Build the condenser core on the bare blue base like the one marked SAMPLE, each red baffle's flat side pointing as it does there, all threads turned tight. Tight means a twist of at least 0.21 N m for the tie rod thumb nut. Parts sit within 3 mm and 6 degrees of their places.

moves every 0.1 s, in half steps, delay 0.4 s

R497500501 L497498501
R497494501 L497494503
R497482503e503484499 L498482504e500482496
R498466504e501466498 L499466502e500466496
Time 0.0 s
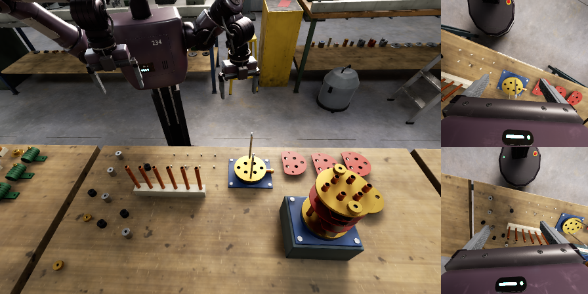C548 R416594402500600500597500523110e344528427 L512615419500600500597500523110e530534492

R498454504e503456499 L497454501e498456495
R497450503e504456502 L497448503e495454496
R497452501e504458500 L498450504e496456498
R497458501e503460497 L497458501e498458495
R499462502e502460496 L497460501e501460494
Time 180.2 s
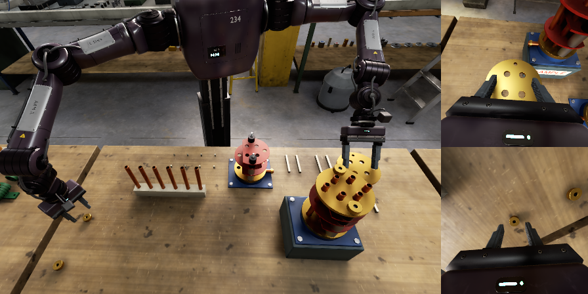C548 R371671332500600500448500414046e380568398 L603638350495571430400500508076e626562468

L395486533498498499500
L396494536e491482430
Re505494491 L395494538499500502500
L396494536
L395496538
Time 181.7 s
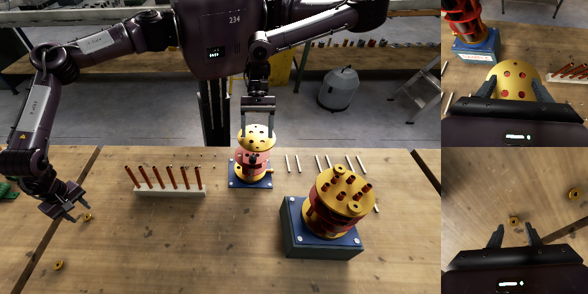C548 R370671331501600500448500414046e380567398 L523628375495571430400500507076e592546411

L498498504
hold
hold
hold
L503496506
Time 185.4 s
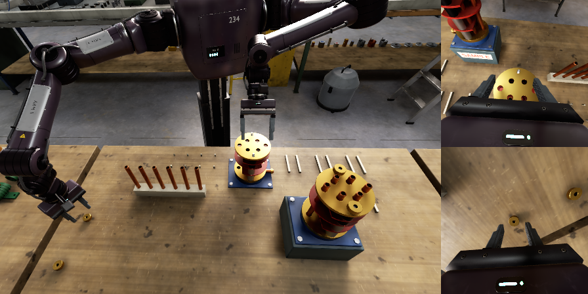C548 R370671332501600500448500414046e380567398 L526628372496573431400501506082e596543414

L593474481514500498500
L599480500516500499500
L602490521516500499500
L600496538514500498500
L593502551514500498500
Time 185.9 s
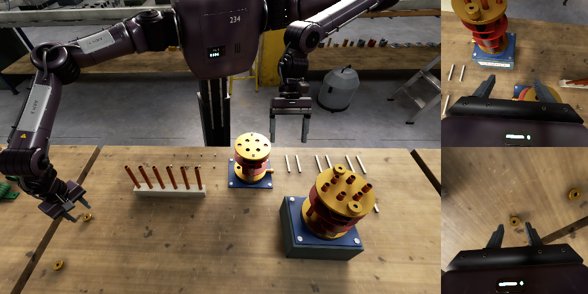C548 R370671332500600500448500414046e380567398 L548619360496581441400500506082e613541436

L586506556514500498500e518518566
L575506550512500499500e513516558
L562504541510498498500
L543504529507498499500
L527502518
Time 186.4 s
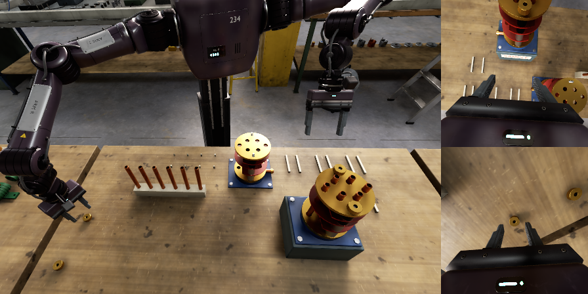C548 R371671332500600500448500415046e380567398 L575616366497589454400500506082e622546456

L512500511501500498500
hold
hold
hold
R501504503
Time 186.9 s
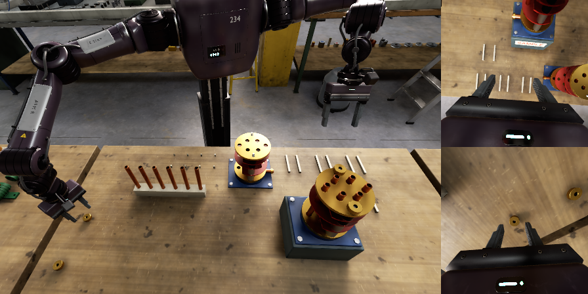C548 R370671332500600500448500415046e380567398 L589618375497592461400499506082e625551468

R501514503
R503526504499500502500
R502534505
R500532504
R500526504
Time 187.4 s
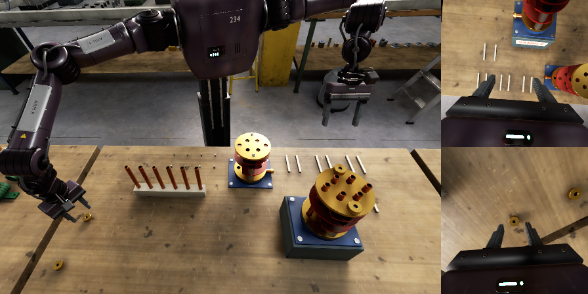C548 R370671332500600500448500415046e380567398 L590618375498592461400500506082e625551468

R501520503
R502514501
hold
hold
R501496503500502500460
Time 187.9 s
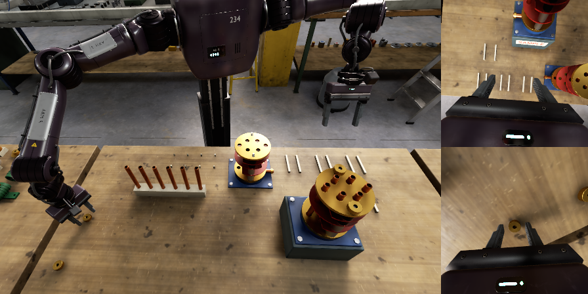C548 R370680332500600500448500415046e382570395 L590618375498592461400500506082e625551468

R501498503500500500460
R501498503500500500460
hold
hold
R501498503500500500468
